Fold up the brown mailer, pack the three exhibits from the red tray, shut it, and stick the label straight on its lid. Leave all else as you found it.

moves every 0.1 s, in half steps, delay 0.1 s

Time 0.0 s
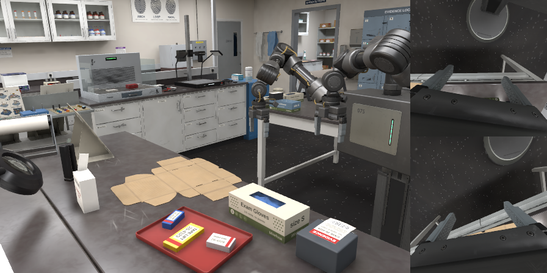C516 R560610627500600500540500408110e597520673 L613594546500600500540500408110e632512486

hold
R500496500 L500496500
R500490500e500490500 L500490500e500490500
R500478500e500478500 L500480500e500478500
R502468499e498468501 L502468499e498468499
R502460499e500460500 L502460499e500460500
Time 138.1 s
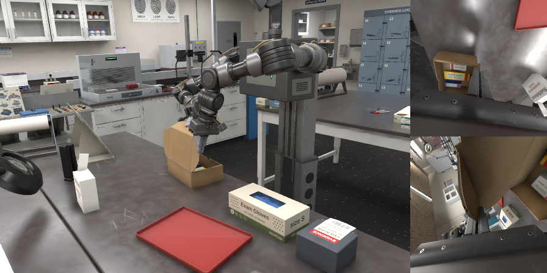C516 R476589589477520405524596515002e467571714 L488603548477596514415487449002e553514508

R502524501487502525500
R502530501491502513520
R500532500495502506500
R498532499497502505508e510514493
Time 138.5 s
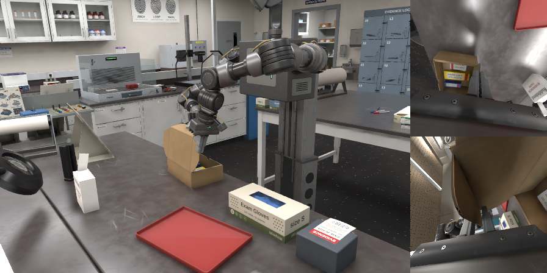C516 R477593589474506404507600504023e474581715 L488603548477596513415486449002e553513508

R495534497499502504500
R493534496501500504504
R492532494
R492526494502500499500
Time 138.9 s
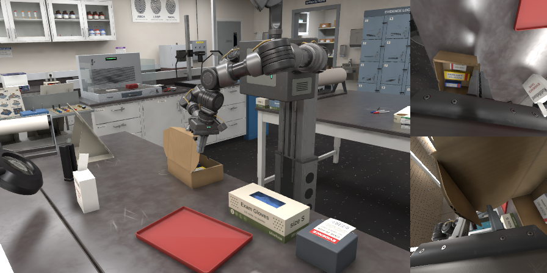C516 R476598589474502404503600501037e476583714 L488603548477596514415487449002e552513508

R494518495
R498508499
R506494505506500492500
R512482507510500485500
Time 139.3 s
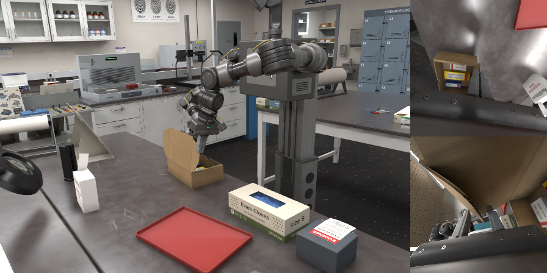C516 R475601588474501404502600501037e476584713 L488603548477596514415487449002e552513508

R512468505514500477500
R507462502517500472500
R499456498519500467503
R496456499519500467500
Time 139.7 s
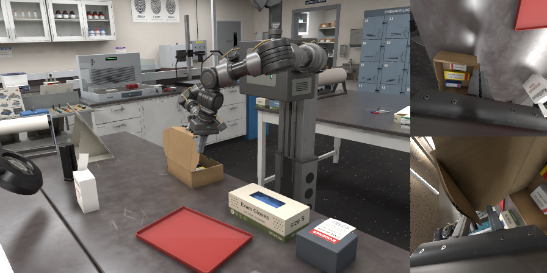C516 R477595589475513404517598509036e472579715 L488603548478596514415487449002e552513508

R514460525514500477500
R537466554512502486500e482458532
R540476565519504486500e477448530
R526478561524508482500e458412513
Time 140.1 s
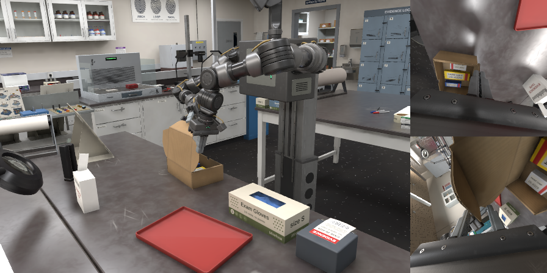C516 R480588594477528407534592520039e465568718 L488603547478596514415488449002e552513508

R501484554527510479500e443370498
R484486553531510476500e440330487
R472488552532510476500e448312478
R467490556532510476495e470316477
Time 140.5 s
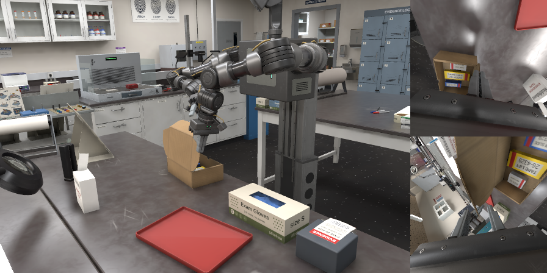C516 R482583606477547415547582532039e456545719 L488603548477596514415488449002e553513508

R462494555532512476500e489344483
R460496554533512478500
R453504545533510478500
R449512538532510476500
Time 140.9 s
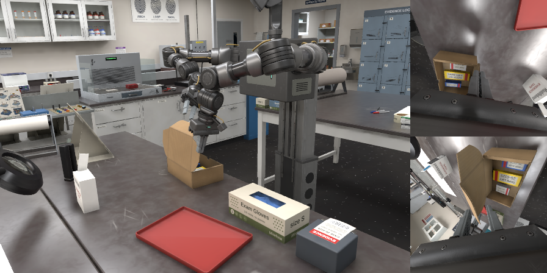C516 R474582616480567428562565543034e452515717 L488603548477596514415487449002e553513508

R445518533532512476500 L498500501502502499500
R446518529532512476500
R447518526531510476500
R449518524531510476500
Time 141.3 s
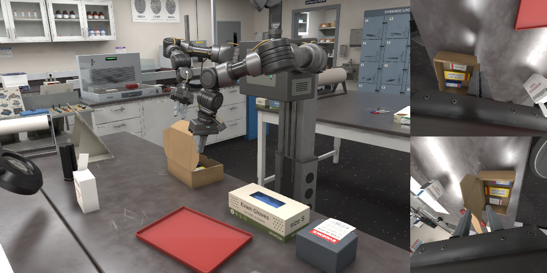C516 R463585623488583446575543550034e454505716 L488603548478596514414488450002e552513508

R450520513531510478500e496476453
R448520501529510479500e496480437
R446520480525510480500
R449518469522508483500
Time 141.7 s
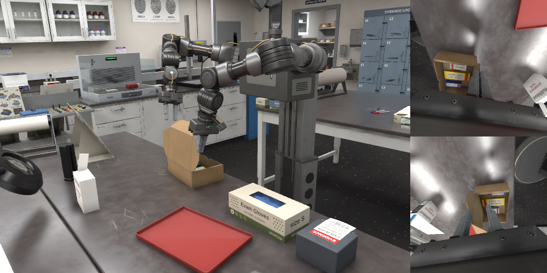C516 R453589626499594466584519551034e453501708 L488603548478596514414488450002e552513508

R467512474
R489504491506502498500
hold
hold
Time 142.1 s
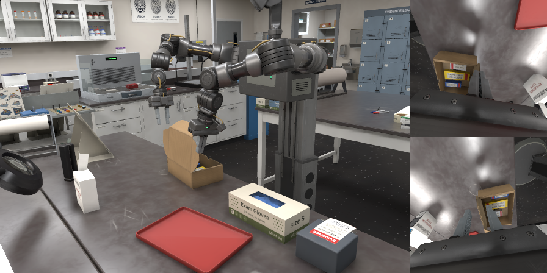C516 R446591622506597475587507549034e453501696 L488603547478596515414488450002e552513508

hold
hold
hold
R499502498
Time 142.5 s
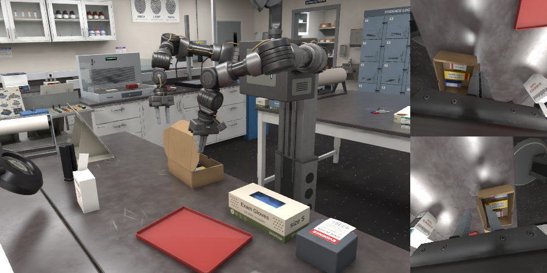C516 R446591622505597475587508549034e453501696 L488603548478596515414488450002e552513508

hold
hold
R501500502
hold
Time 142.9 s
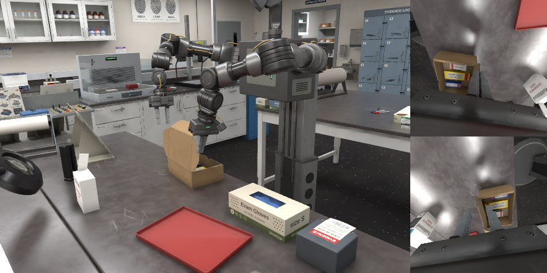C516 R446591622505597475587508549034e453501696 L488603548478596514414488450002e552513508

hold
R497526490500498500500
R495552483500494500500
R499560482
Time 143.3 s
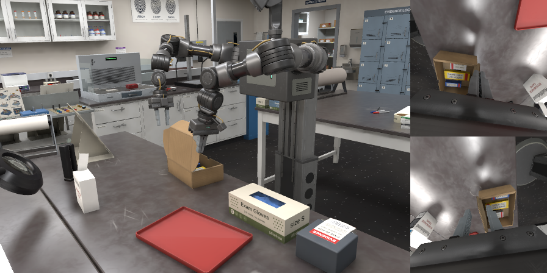C516 R445595621506597476586508550034e452502695 L488603548478596514414488450002e552513508

R500546485
R502526491
hold
R501498502
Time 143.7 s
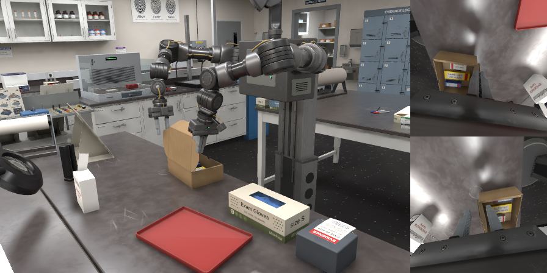C516 R445603618506597476585507552034e452509691 L488603548478596515414488450002e552513508

R501498502500500500466 L502498501
hold
R500500500
hold
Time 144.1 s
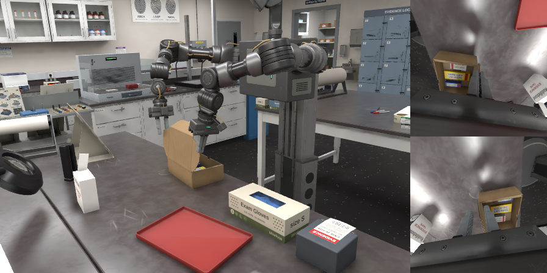C516 R445603618506597476585507552019e452509691 L488603548478596515414488450002e552513508

hold
hold
R502498501499502498500 L501498502501498502500
R507498504499514498500 L503498503504486501500
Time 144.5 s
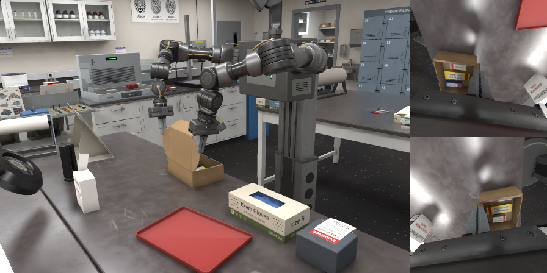C516 R445603618505597475585508551002e452509691 L488603548479597515414489450002e552513508

R512500507498526499500e499500517 L506500507508474498500
R517502508497532497500 L512500511506466500500
R519500507497534497500 L512500513505466503500
R521500506498532499500 L515500514505466503500
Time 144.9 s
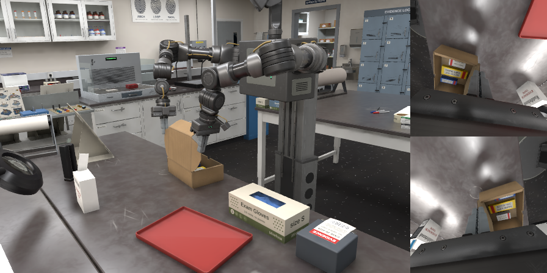C516 R447603620501596473593508535002e451509693 L490603549477596514425491434002e553514507

R520502504498532499500 L513500515505466503500
R520502503497534497500 L511502516505466503500
R517502501497534497500 L509502516505468503500
R517502501498534499500 L509500516503468503500
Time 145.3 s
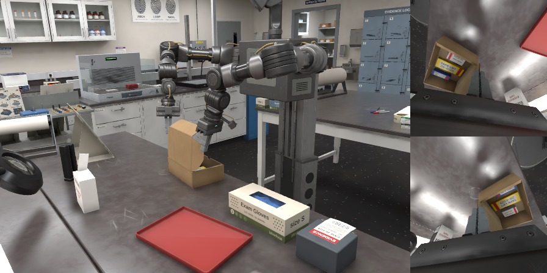C516 R451603621495596472599508512002e451511696 L492603552472596510443492418002e554516506

R519502501498532499500 L509500516503468503500e490500507
R521502500498532499500 L508502519505468503500e484500511
R518502499497532497500 L508500519505468503500
R517502495497534497500e501496483 L505500517505468503500
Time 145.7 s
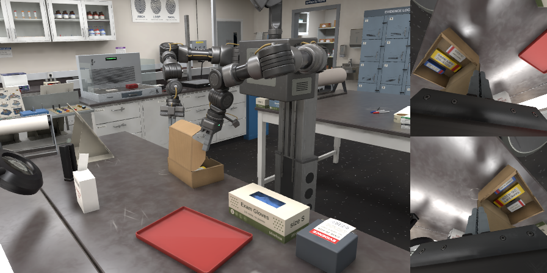C516 R454604621489595471599508489002e451512696 L494604555469595505463492407002e553517507

R517500495497534497500 L503500518504466501500
R517500495498532499500 L503500518504466501500
R517500493498532499500 L503500518503468503500
R517500493498532499500 L503502518503468503500
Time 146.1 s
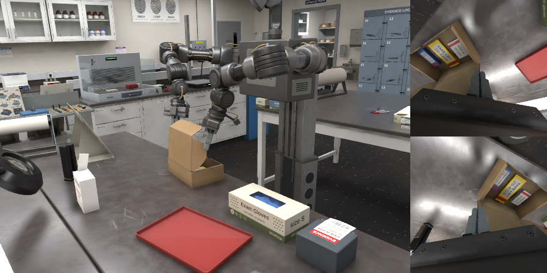C516 R458604620484595473594506466002e451512692 L495604558468595499486494401002e549517510

R517500493497532497500 L501500518504468501500
R516500491497532497500 L499500519504468501500
R514500490498532499511 L499502517502468501511
R508500493498520499500 L499502511502480499500
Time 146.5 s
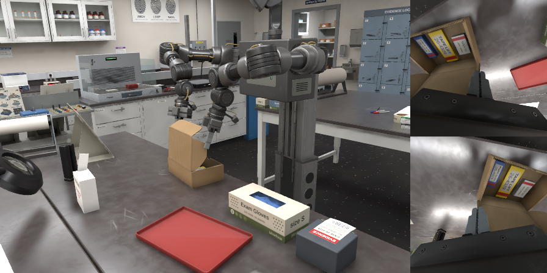C516 R461604618479595475583504444002e452512686 L495604562468594493510496401002e543517515

R505500496
hold
R504500499 L501498504
R514500490 L497500518
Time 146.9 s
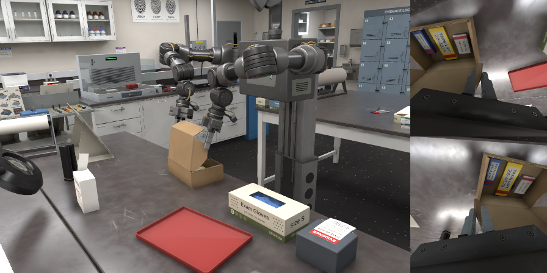C516 R462604618478594476580503439013e452513684 L495604562468595492516497401013e541517517

R525500478 L493500533e473494529
R527500471 L488500537
R521500473 L486500531
R513500480500496500500 L489498520501504502500
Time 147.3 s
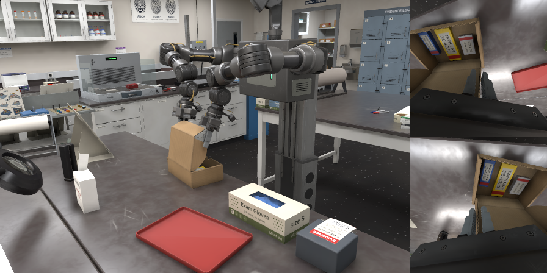C516 R466604614478594476580503440014e453513679 L493604568469595492516497401013e537517521

R506498492500490500500 L495498510500510500500
R499490504502480501500e498486513 L503490497498520501500
R496482514502470501500e496480528 L509482487498530499500
R492478515502462501500 L512478484498536499500
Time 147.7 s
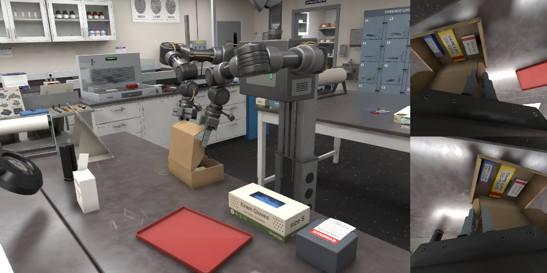C516 R466603613479595475585505447014e453512677 L492603569468595494506496400014e536516522

R492482515502460501500 L510482485497538497500
R491484511504460501500 L507484488497540497500
R491486511504460501500 L504486486497540497500
R488486510502462501500 L504486484498540499500
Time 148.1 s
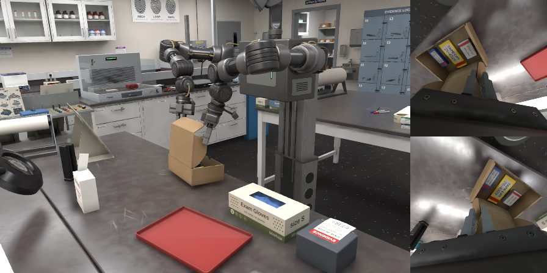C516 R464600616486595473596507473014e452509685 L494600566470595500479494402014e542514516

R488486510502460501500 L501486483498540499500
R488486508504460501500 L502488485497540497500
R485488506504460501509e501484516 L500488485497540497509e519486486
R483490505502460501500 L497488484497540497500e516486489
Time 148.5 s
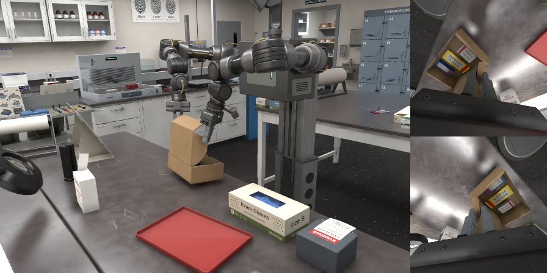C516 R462597618493596473600508501015e452508691 L495597562472596507452492412015e548513512

R482490503502460501519 L495490483498540499519e516488489
R481490506504460501500 L497492482497540497500
R481492506504460501511 L496492480497540497510
R483492505504460501500 L494492481497540497500
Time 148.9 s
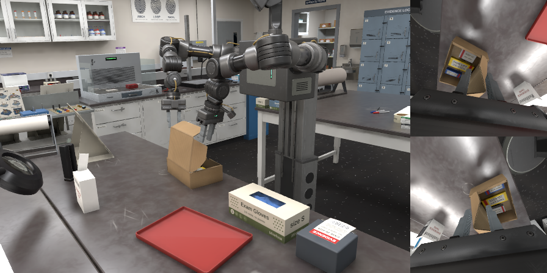C516 R458595619500597474595508529040e452505693 L494595559477597512430492429040e551510509

R482492503504462501510 L494492481497538497511
R480492504504462501500 L494492481497538497500
R480494502505460503510 L492494481497540497510
R480496497503460503500 L489498484497540497500
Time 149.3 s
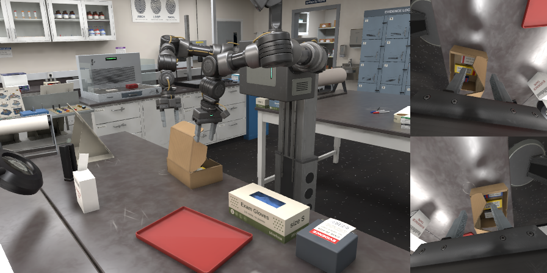C516 R454594619506597478584507554061e452503692 L493594555483597516413492451061e552508509

R483500492502460501510 L486500488497540497510
R486506489504462501500 L484504494496540499500
R492508486505462503511e508490456 L484508501496540499511
R497510484505460503500e510490455 L485510505497538497500e471490527
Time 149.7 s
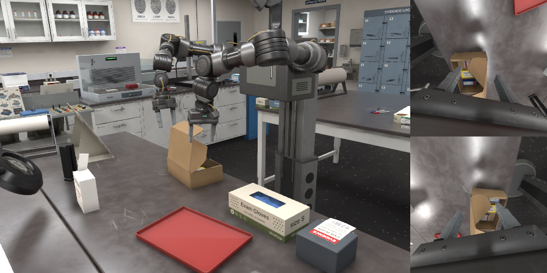C516 R451594618510598483565506576082e453502687 L490594553489598517403493479082e549507512

R499512484502460501510e510494455 L486510508497538497510
R501512483502460501500e510498455 L486512510497540497500
R502512485504462501508 L486512510497540497508
R504512484504462501500 L486512510497538497500
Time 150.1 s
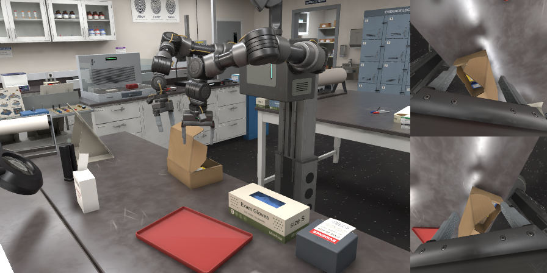C516 R451596614514598489541505591102e455500678 L487596555497598517400495507102e542506518

R504514484505460503500 L486512510496538499500
R501512483503460503500 L488514508496538499500
R501512483502460501500 L488512508497540497500
R502512485504462501500e513510459 L488512510497540497500
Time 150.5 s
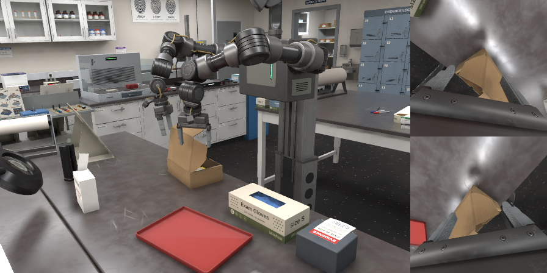C516 R451599611515599496514502599104e458501669 L484599556503599515406497534104e536505524

R502512487504464501500e511516461 L486510510498536499500
R502508491502476501500e509512472 L492508507498524499500
R501502496e503502491
hold
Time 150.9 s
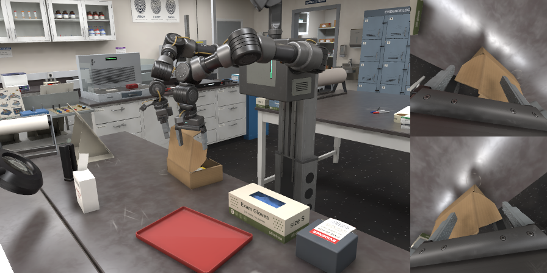C516 R451601609515599501493500600104e460503661 L482601558508599512415500553104e531505531

hold
hold
hold
hold
R501500502 L499498502
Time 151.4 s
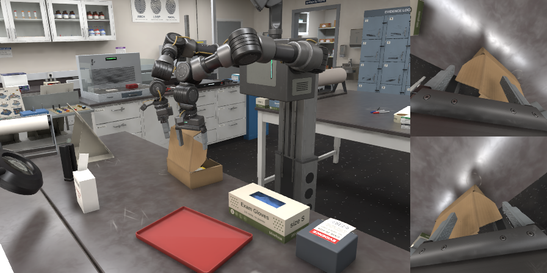C516 R452601608514599501493500600104e460503661 L482601558507599512415500553104e531505532

hold
hold
hold
hold
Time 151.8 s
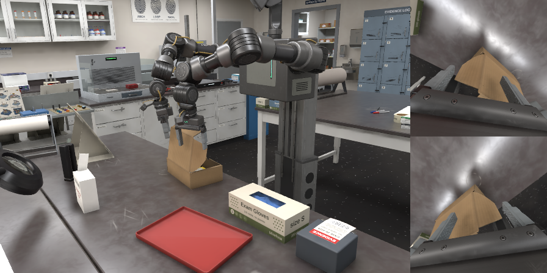C516 R452601609514599501493500600104e460503661 L482601558507599512415500553104e531505532

R506504498495502510500 L501506504495500510500
R512508497489504518500 L502510508489500518500
R516508497486506523500 L505510511486500523500
R518506497488506522497 L506506513488500522497
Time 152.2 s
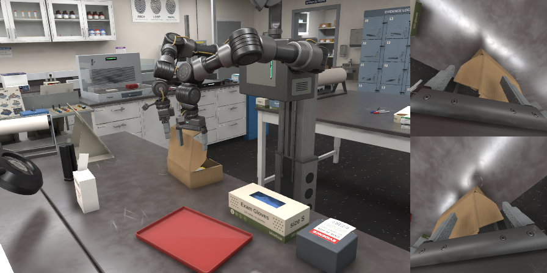C516 R452602608508600497494503600104e459502664 L482602559501600509415497553104e532505530

R519504494491508513497 L504504520494496514500
R521502487496512499491 L501504523503490503500
R519504486497516490500 L498504521510484497491
R512504486495518485486 L495504518515482495477
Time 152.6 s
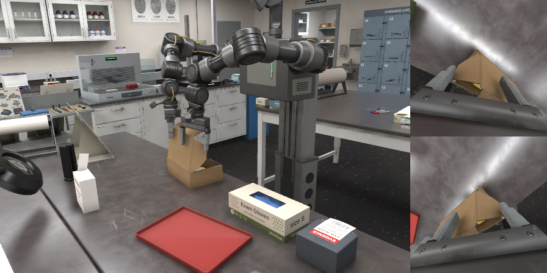C516 R457603607499600491500509600092e458502667 L483603562491600504414490551101e533505528

R510504491494522481500 L498502513520478496500
R507502496492528479487 L500502508522472496487
R506502500491532478500 L501502504524468497500
R504500499489530478488 L501502504524468497490e528522462
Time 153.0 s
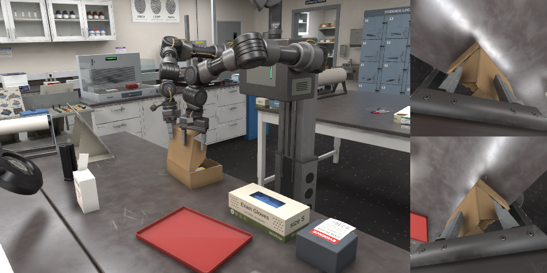C516 R459604605509599486517512598066e456506670 L482604565493599515407488535066e535509525

R501500498487530479500e486524544 L499502504525470499488
R501502498487532479490 L499502504525470501487
R503502497485530477489 L499500502526470503500
R501502498484530480488 L498502501526470503490
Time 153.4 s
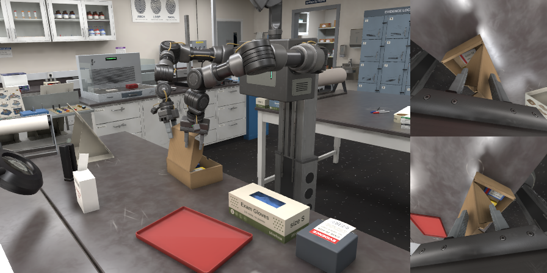C516 R459604605520595476540515590045e453512678 L482604566489595530402485511044e541514518

R501500496484530480500 L496500501526470505489
R499500496484530480490 L496502501526470505490
R498500494482530482500 L496500501525470505500
R497500497480530483490 L496502499525470507490
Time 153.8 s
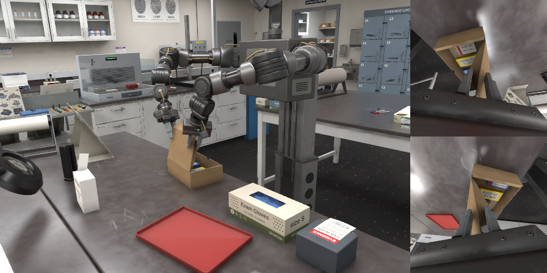C516 R459604604526588460560517578025e451519689 L481604566478588543402482487026e549522510

R498500494478530483490 L494500502524470510491
R496500495479530485492 L496500499524470510492
R496500495479528485494 L494500502524472510500
R496502495481524487497 L491500498522476510500
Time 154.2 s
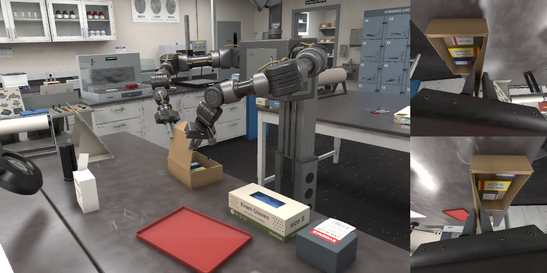C516 R458604603525578443578519560008e451528701 L480604566464578551409481464017e559531504

R496500493487516491500e505522524 L491500498512484507500
R494500493e501504504 L493500498505494503497
R496500495
hold
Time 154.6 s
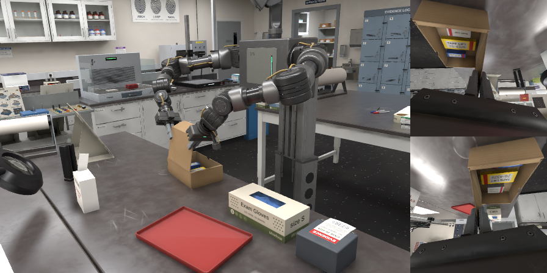C516 R458604602523571433585519549006e452533707 L479604565454571553415481451006e564536502

L498500501
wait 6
R499500498500502500490
hold
hold
hold
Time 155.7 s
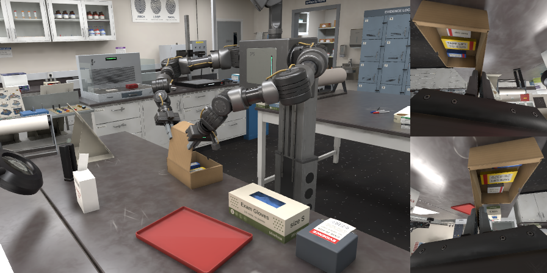C516 R457604602524571434585518550006e452533706 L478604565454571554414481452006e564536502

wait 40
R499500498499502502520 L499500502500498500520
hold
hold
hold
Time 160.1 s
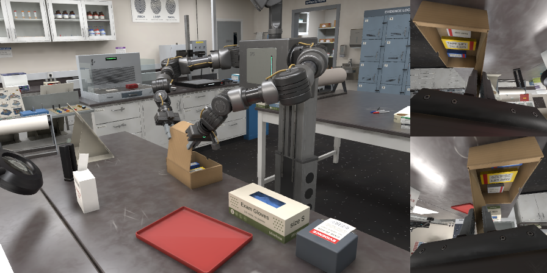C516 R457604602523571433585519549024e452533706 L478604566454571554415481451016e564536502

R501500502500500500520 L504500499500500500520
R501500516 L514500492
R501500533 L528500483
R490496551 L540496465e543490477
